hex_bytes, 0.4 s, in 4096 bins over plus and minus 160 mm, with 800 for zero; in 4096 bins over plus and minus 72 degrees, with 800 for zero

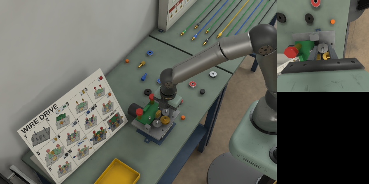R 110 1141 813, 0 100 0, 82 0 -58, 36. Base. Camera 1249, -1 78 63, 100 1 0

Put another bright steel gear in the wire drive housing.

7FE7FE7E880080080089A800800800
